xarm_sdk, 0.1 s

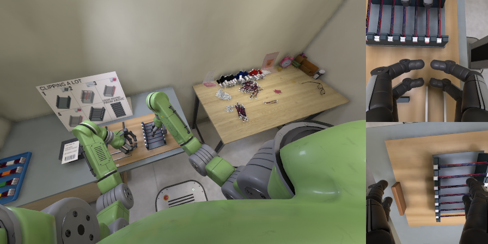R 463 -5 86, 0 -1 -100, -2 100 -1, 126, tips 18 -78 144, 18 79 144, -18 78 144, -18 -78 144. L 434 187 55, 0 -51 -86, -100 -6 4, 9, tips 18 13 131, 18 -12 130, -18 -12 131, -18 12 131. Base. Camera 99 -17 730, 51 -14 -85, -25 -97 0
right.set_servo_cartesian([462.5, -5.0, 86.0, -179.4, 0.0, -179.1])
right.set_gripper_position(850)
right.move_thumb(18.2, -78.3, 143.9)
right.move_index(18.4, 78.6, 144.2)
right.move_middle(-18.4, 78.5, 144.5)
right.move_ring(-18.4, -78.4, 144.0)
left.set_servo_cartesian([433.9, 187.0, 55.0, 177.4, -30.5, -85.2])
left.set_gripper_position(59)
left.move_thumb(18.4, 12.6, 130.6)
left.move_index(18.4, -12.1, 130.5)
left.move_middle(-18.4, -12.4, 130.5)
left.move_ring(-18.4, 12.2, 130.8)
base.move(0.0, 0.0, 0.0)

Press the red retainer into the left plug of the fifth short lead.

right.set_servo_cartesian([457.6, 44.1, 85.2, -179.8, 0.0, -180.6])
right.move_thumb(18.2, -78.5, 143.8)
right.move_index(18.4, 78.8, 144.6)
right.move_middle(-18.4, 79.1, 143.8)
right.move_ring(-18.4, -78.2, 144.5)
left.set_servo_cartesian([429.2, 241.5, 48.8, 177.7, -28.0, -85.3])
left.set_gripper_position(58)
left.move_thumb(18.4, 12.7, 130.6)
left.move_index(18.4, -11.5, 130.8)
left.move_middle(-18.4, -12.6, 130.5)
left.move_ring(-18.4, 12.8, 130.8)
base.move(-0.1, 0.0, 0.0)
